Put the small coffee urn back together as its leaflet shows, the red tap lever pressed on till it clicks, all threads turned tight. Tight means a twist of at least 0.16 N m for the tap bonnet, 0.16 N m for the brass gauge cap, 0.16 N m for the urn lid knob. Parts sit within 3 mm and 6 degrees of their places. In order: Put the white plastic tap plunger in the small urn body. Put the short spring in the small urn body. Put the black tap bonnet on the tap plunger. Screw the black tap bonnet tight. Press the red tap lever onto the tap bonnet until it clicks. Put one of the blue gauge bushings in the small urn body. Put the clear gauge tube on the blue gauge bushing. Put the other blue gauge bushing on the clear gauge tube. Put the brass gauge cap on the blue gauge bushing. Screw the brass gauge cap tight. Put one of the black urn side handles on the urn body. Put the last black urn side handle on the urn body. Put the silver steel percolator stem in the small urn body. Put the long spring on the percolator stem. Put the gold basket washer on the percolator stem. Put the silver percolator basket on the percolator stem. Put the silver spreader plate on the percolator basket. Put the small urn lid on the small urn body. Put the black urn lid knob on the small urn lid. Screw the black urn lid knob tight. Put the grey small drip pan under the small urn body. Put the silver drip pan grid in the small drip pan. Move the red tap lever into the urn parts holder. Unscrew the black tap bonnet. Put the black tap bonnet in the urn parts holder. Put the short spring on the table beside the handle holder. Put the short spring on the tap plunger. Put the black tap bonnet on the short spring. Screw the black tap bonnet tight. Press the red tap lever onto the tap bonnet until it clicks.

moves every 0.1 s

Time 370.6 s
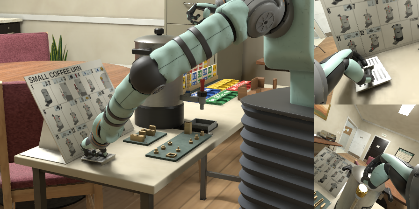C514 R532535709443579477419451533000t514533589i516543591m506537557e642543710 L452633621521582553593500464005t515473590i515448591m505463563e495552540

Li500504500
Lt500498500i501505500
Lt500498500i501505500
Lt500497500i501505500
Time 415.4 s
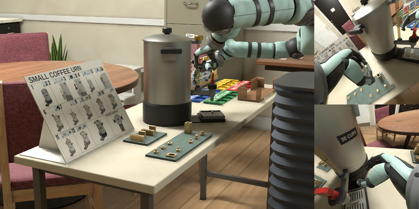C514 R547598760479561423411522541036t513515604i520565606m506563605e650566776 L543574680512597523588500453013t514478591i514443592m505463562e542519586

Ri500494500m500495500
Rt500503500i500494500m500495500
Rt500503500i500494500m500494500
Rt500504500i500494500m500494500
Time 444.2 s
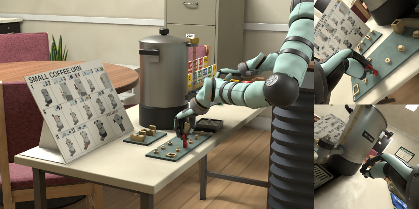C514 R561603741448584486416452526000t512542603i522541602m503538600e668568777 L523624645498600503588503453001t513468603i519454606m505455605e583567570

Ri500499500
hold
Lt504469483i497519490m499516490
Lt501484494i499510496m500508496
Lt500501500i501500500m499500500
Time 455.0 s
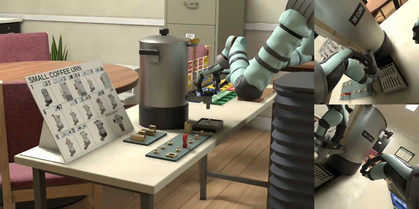C514 R561603741448584486416452526000t512540603i521540601m502541602e668568777 L550599709499600499597501476042t513488604i520434605m506434605e574579635

L500499497500554499500e438461451
L501498498500555499500
L501498499500555498500
L500498499501554498500
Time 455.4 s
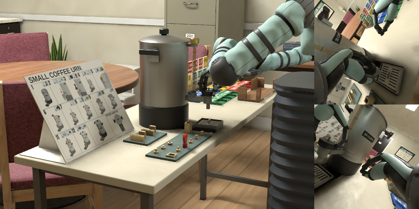C514 R561603741448584486416452526000t512540603i521540601m502541602e668568777 L550600709499600498548499412042t513488604i520434605m506434605e552563617

L500498499501554498500
L500497499501554498500
L499497500501554499500t500497500i500503500m500503500e485476507
L499497500501554499500t500495500i500505500m500505500
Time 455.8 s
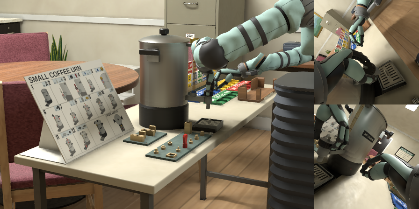C514 R561603741448584486416452526000t512540603i521540601m502541602e668568777 L549600708499600499468498405039t513487604i520435605m506435605e543549614

L500497501501549499500m500505500
L501497501501530499500t500496500i499500500m500499500
L501498500500506499500t500496500i500499500m500498500
L500498498500477500500t500501500i500501500m500501500
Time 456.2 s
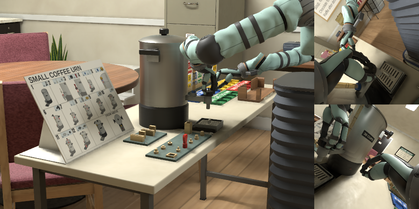C514 R561603741448584486416452526000t512540603i521540601m502541602e668568777 L549599709499600499442499418035t513483604i520436605m506435605e542547621

L500499498500455500500t500495499i500504500m500506499e503504477
L502499499500447500500t501489498i499507499m500509498
L502499499500445500500t501485497i499509499m499510498
L500498499501445500500m499509497e516528499
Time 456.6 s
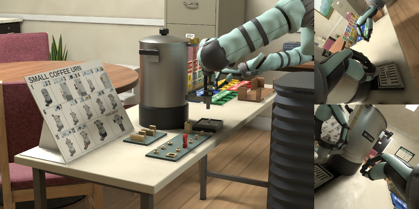C514 R562603741448584486416452526000t512540603i521540601m502541602e669568777 L550599709501600498517498402030t513480604i520438605m505437606e544551613

L499498500501444501500t501487497i499509498m499511497
L499498499501444502500
L500498499501445502500
L499498499500444502500m500509498
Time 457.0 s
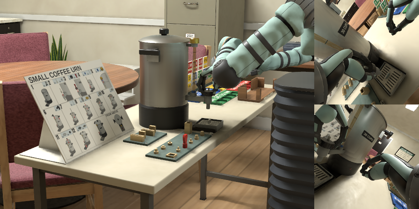C514 R562603741448584486416452526000t512540603i521540601m502541602e668568777 L550599709502600500585498447029t514481604i520439605m505438605e554566621

L499498499500444502500
L499497499500445502500
L500497498500450502500t499489497i499504499m500505498
L501498497499471502500t500496500i500501500m500501500
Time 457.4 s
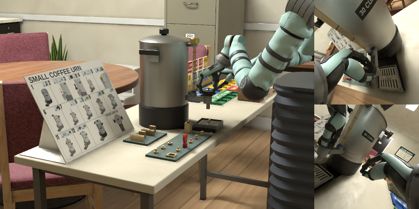C514 R562603741448584486416452526000t512540603i521540601m502541602e668568777 L550599709502600500598498519030t514481604i520440605m506438605e580580642

Lt501500500i500499500m500499500
L500497497500499501500t501501500i500499500m500499500
L500497497500505501500t500502500i500498500m500498500
L500498499500525501500t500502500i500497500m500497500e460489472
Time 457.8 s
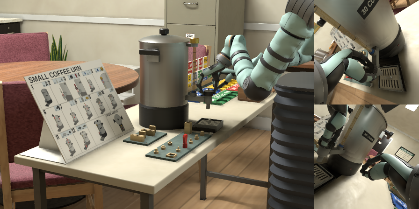C514 R561603741448584486416452526000t512540603i521540601m502541602e668568777 L550599709500600500599500513035t515484605i520437605m506437606e582581644

L500499500501545500500t500503500i500496500m500497500
L500499498500552499500i500498500
L500499497500554498500t499502500i500499500
L501498498500554498500i500499500
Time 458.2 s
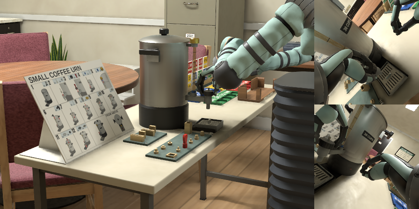C514 R561603741448584486416452526000t512540603i521540601m502541602e668568777 L549600709500600499579499439040t514487605i520435605m506434606e556567624

L501497499500554499500t498501500
L501497499501555499500
L501498499501555498500
L500498499501554498500
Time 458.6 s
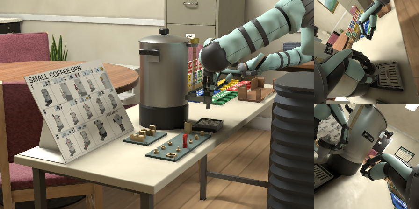C514 R561603741448584486416452526000t512540603i521540601m502541602e669568777 L550600708499600498508498400041t513487605i520434605m506434606e544551613

L498497500501553498500t500496500i500503500m500501500
L498496501501553499500t500495500i500505500
L500496501501549499500t500495500
L502497501501530498500t500495500i499500500
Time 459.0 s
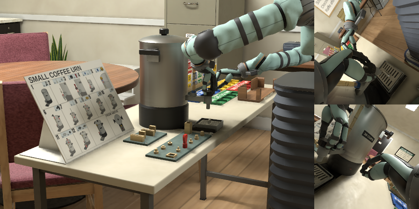C514 R561603741448584486416452526000t512540603i521540601m502541602e668568777 L549599709499600500439499421035t513483605i521437605m506435606e540543620

L501498500501506499500t500496500
L500499499500477500500t500499500i500501500m500502500e500501488
L501499498499455500500t500493499i500505500m500505499
L502498499500447500500t501488497i500508499m499507498e503506482
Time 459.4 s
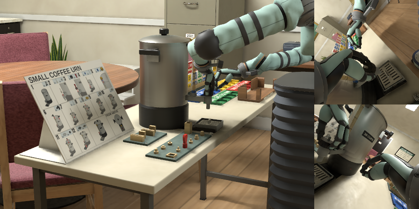C514 R561603741448584486416452526000t512540603i521540601m502541602e669568777 L549599708500600498477498403031t513480605i520437606m506436606e540543616

L502498500501446500500t501485496i499509498m499508497
L501498500501445501500
L500497500501444501500t502485496i498510498m500510497
L499497500501444501500m500510498
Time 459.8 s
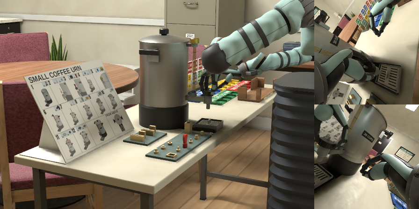C514 R561603741448584486416452526000t512540603i521540601m502541602e668568777 L550600709502600499556498417029t513479604i520438605m505437605e545553615

L499497500501445502500m500509498
L499497499500445502500t500485496
L499497499500444501500
L499497499500445502500
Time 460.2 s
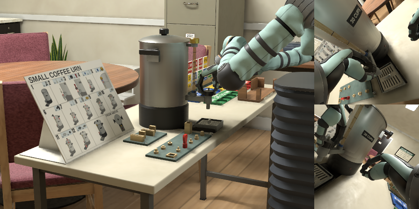C514 R562603741448584486416452526000t512540603i521540601m502541602e668568777 L550599709502600500599498488029t514481605i520440605m506439605e559570631

L500497499499451502500e574537549
L500497498499471502500t499483496i499507499m500506499
L501498497t500482495
hold
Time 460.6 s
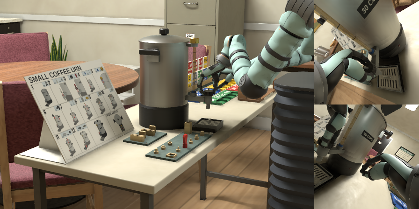C514 R562603741448584486416452526000t512540603i521540601m502541602e668568777 L550599709501600500597499523029t513481604i520439606m506438606e579579644

hold
L500498498500500500500
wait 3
Lt499487497i499506499m499506498
L500497497500501500500t500495499i500502499m500502499
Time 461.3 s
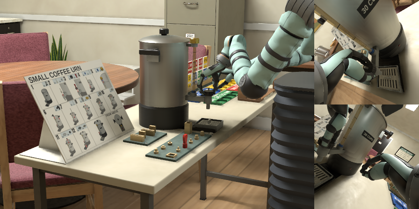C514 R561603741448584486416452526000t512540603i521540601m502541602e668568777 L550599709501600500597500524029t513481604i520439606m506438606e580579644

L500497497500502500500t500501500i500499500m500499500e502501499
L500497498500505500500t500501500i500499500m500499500e497500496
L500497499501524500500t499501500i500498500m500498500e464488476
Rm499501501 L500498499501544500500t499501500i500498500m500497500
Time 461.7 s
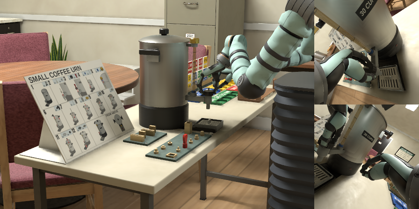C514 R562603741448584486416452526000t512540603i521540601m502541602e668568777 L550599709500600500600500507034t514483605i521437606m506437606e574578639

L500499497500552500500t499505500i500496500m500495500
L500499497499554499500m500497500
L500498499500555498500m500499500
L501498499500555498500t500501500
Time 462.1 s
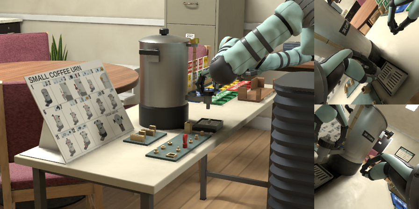C514 R561603741448584486416452526000t512540603i521540601m502541602e668568777 L549599709499600499574500433042t513487605i521434606m506433606e550561621

L502497499500555499500
L501497499501555498500
L500498499501555498500
L499498500501555499500t500497500i499503500m500504500
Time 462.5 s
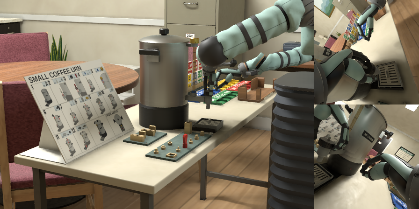C514 R561603741448584486416452526000t512540603i521540601m502541602e669568777 L550599708499600498500498400042t513488605i521434606m506433606e541546614

L498497500501554499500t500495500i499505500m500506500
L499496501502550498500t500495500i500506500
L501496501502532498500t500495500i500501500m500501500
L501497500501509499500t500495500m500499499
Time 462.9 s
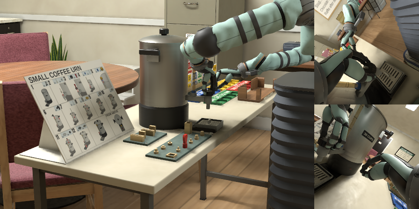C514 R561603741448584486416453526000t512540603i521540601m502541602e668568777 L549599709500600500437500422033t513483605i520437606m506437606e539541621

L501498498500480500500t500499499i500502499m500502499
L501499498499456501500t500493498i500506499m500506498e499497480
Rm499502501 L501499499500447501500t501488497i499509499m499509498
L501498499501446500500t501485496i499510498m499511497
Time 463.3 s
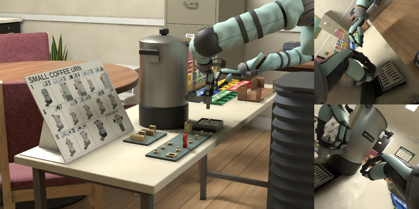C514 R562602741448584486416452526000t512540603i521540601m502541602e669568777 L550599709499600498485498401030t513481604i521438605m506437605e539541615

L501498500501445500500
L500498500501444501500t502487497
L499498499501444501500t502486497
L499498499501445502500
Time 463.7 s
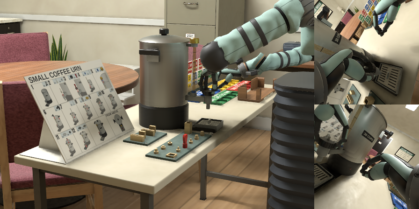C514 R561603741448584486416452526000t512540603i521540601m502541602e668568777 L550599709502600499563498423029t514481604i521439605m505438605e545553618

L500498499500445502500
L500498498500445501500
L500497498500445502500
L500497499500449502500t499489497i498506499m500506498e577547548
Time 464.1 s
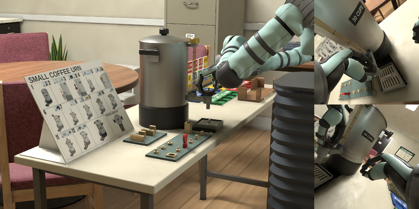C514 R561603741448584486416453526000t512540603i521540601m502541602e668568777 L549599709502600500600498495029t515481604i521440605m505439605e562571635

L501498498499469502500t499496499i499502500m500502500
Lt501499500i500498500m500499500
L500498497t501501500i501498500m500499500e507503503
L500497497500504501500t500502500i500498500m500498500e498501497
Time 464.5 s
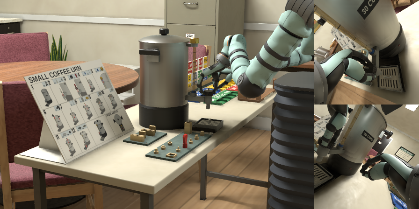C514 R561603741448584486416452526000t512540603i521540601m502541602e668568777 L549599709501600500598499522033t514483605i521438605m505438605e578579643

L500497499501523501500t500502500i500497500m500497500e462485477
L500498500501543500500t499503500i500497500m500497500
L500499498500552499500
L500499497499555499500
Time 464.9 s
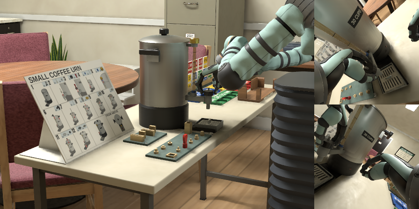C514 R561603741448584486416452526000t512540603i521540601m502541602e668568777 L549599709499600499595501468039t514486605i521435605m505435605e556567629

L500498498500555499500t499501500i499499500m500499500
L501498499501554498500t499501500
L501498499500554498500
L501498499500555498500
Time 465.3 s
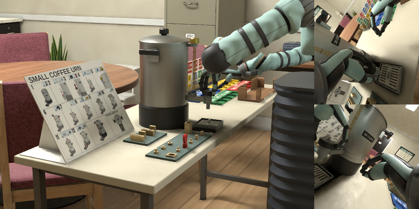C514 R561603741448584486416452526000t512540603i521540601m502541602e669568777 L550599709499600498541498409040t513487605i520434605m505434605e544551615

L500498499501555498500
L498497499501554499500t499497500i500503500m500503500
L498497500501553499500t500495500i500505500m500505500
L500496501501550498500t500495500i500505500m500501500
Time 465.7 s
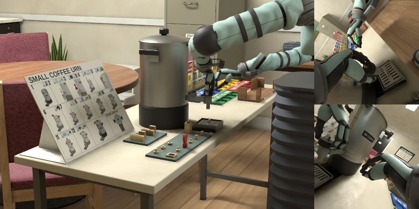C514 R561603741448584486416452526000t512540603i521540601m502541602e668568777 L549599708498600498460498408037t513485605i520435605m505435606e538539618

L502496501501532498500t500495500i500499500m500499500
L501497500501508499500t500496500i500499500
L500499499500479500500t500498500i500502500m500503500
L500499498499457501500t500492498i500506499m500506498e499496481
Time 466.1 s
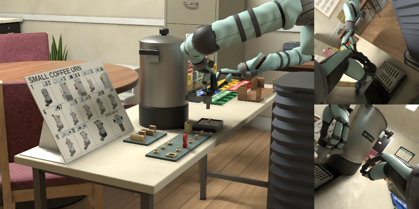C514 R561603741448584486416452526000t512540603i521540601m502541602e669568777 L549599709500600499448499415034t513482605i520436605m505435606e538539620

L502498499500449500500t501487497i499509499m500509498
L502498500501448500500t501485496i499510498m500509497
L502498500501447501500t502485496i499510498m500509498
L501498500501445501500t503485496
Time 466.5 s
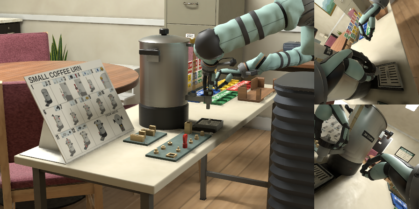C514 R561603741448584486416452526000t512540603i521540601m502541602e669568777 L550599709500600498523498403030t511480604i521438605m505437605e540544615

L500498500502444501500i498509498
L500497500501444501500
L500497500500444501500
L500498500500445502500
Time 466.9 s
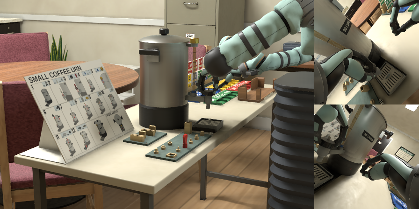C514 R561603741448584486416452526000t512540603i521540601m502541602e668568777 L550599709502600500588498453030t513481604i520438605m506439605e549559626

L500497499500445502500
L500496500500448502500e572550547
L500498499499466502500
hold
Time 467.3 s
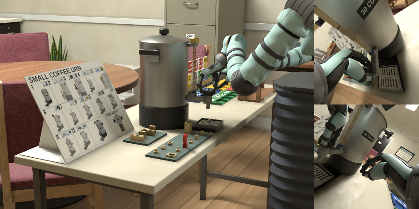C514 R562603741448584486416452526000t512540603i521540601m502541602e668568777 L549599709502600500598498521030t513482604i520439605m505439605e574577642

hold
hold
Lt501490498i500504499m500503499
L500497498t500499500i500501500m500501500
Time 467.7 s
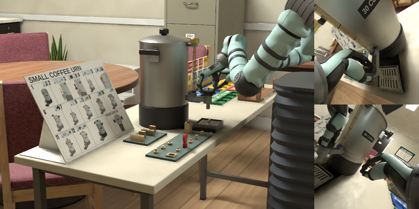C514 R561603741448584486416452526000t512540603i521540601m502541602e668568777 L550599709500600500597500523030t513482604i520439605m505439605e575577643

L500497498500501500500t500501500i500499500m500499500e504502501
L500497499500505500500t500501500i500498500m500498500
L501497499500524500500t500501500i500497500m500497500
L501498498500544500500t500502500i500497500m500497500
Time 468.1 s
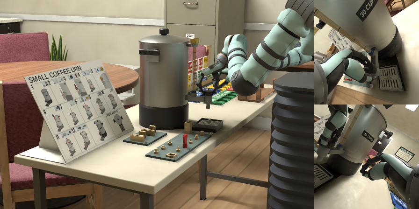C514 R562603741448584486416452526000t512540603i521540601m502541602e668568777 L550598709500600500600500506035t513484605i520437605m505436605e568574639

L499500497500552499500t500503500i500497500m500497500
L499499498500555498500t500503500i500499500
L501497499500555498500i500499500
L502497499501555499500
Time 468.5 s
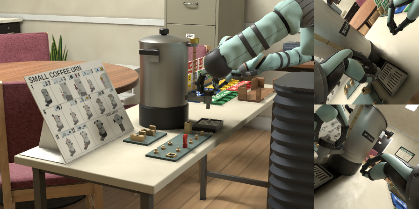C514 R561603741448584486416452526000t512540603i521540601m502541602e668568777 L549599709500600498573499432040t513487605i520434605m505434605e546556621

L502498499501556498500
L501498499500556498500
L499498499501554498500
L499498499501552498500t500497500i500502500m500503500
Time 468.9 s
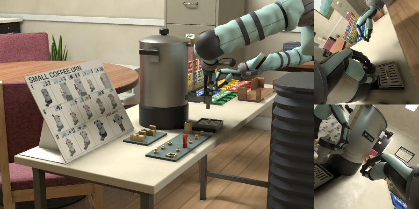C514 R561603741448584486416452526000t512540603i521540601m502541602e668568777 L550599708499600498497498400041t513487605i520434605m505434605e539541615

L498497500501552499500t500494500i500505500m500505500
L500496501501551499500m500505500
L502497501501534498500t500495500i499500500m500500499
Lt500496500i500498500
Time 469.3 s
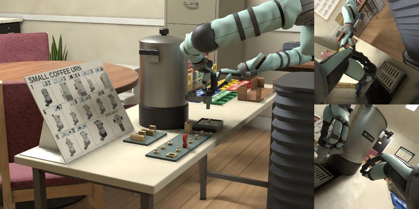C514 R561603741448584486416452526000t512540603i521540601m502541602e668568777 L549599709500600500435499424033t513483605i520437605m505437605e538538622

L501498499500485500500t499495499i500502500m500503499
L501499499500462501500t500490497i500507499m500507499
L501499499500452500500t501484495i499510498m500510498e499494482
L502498499500451500500t502485496
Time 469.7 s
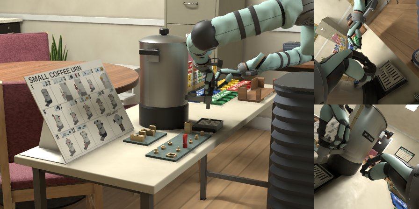C514 R561602741448584486416452526000t512540603i521540601m502541602e669568777 L549599709500600498475498403030t512480604i520438605m506437605e537536617

L502498499501451500500i499508499
L501498500501450501500
L500498500501450501500t503486497m499510498
L500498499501450501500
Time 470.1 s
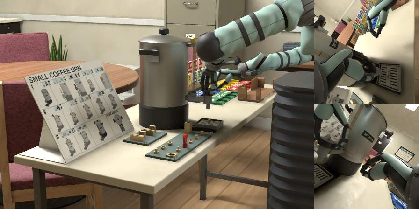C514 R561603741448584486416452526000t512540603i521540601m502541602e669568777 L550599709501600499547499412030t513480604i521439605m505438605e541546617

L500498499501450501500
L500498500500450501500
L500498500499450501500
L501498499499451501500
